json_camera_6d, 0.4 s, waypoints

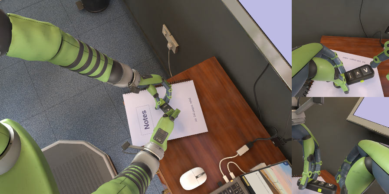R 93 60 837, 39 -35 86, 38 -79 -49, 0, tips 22 48 91, 15 41 143, 6 33 81. L 57 23 909, 34 71 62, -78 58 -23, 28, tips 15 -21 147, 23 -64 144, 6 -65 144. Camera 944, -1 -31 -95
{"right": {"position": [0.093, 0.060, 0.837], "rotation": [-0.842, -0.511, 0.173, 0.377, -0.787, -0.489], "gripper": 0.000, "thumb": [0.022, 0.048, 0.091], "index": [0.015, 0.041, 0.143], "middle": [0.006, 0.033, 0.081]}, "left": {"position": [0.057, 0.023, 0.909], "rotation": [0.524, 0.407, -0.748, -0.782, 0.577, -0.234], "gripper": 0.028, "thumb": [0.015, -0.021, 0.147], "index": [0.023, -0.064, 0.144], "middle": [0.006, -0.065, 0.144]}}

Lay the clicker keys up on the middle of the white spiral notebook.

{"right": {"position": [0.103, 0.086, 0.771], "rotation": [-0.842, -0.511, 0.173, 0.377, -0.787, -0.489], "gripper": 0.000, "thumb": [0.022, 0.047, 0.091], "index": [0.015, 0.041, 0.144], "middle": [0.006, 0.033, 0.081]}, "left": {"position": [0.054, 0.033, 0.932], "rotation": [0.608, 0.593, -0.529, -0.778, 0.579, -0.244], "gripper": 0.014, "thumb": [0.019, -0.053, 0.144], "index": [0.021, -0.043, 0.136], "middle": [0.005, -0.054, 0.139]}}
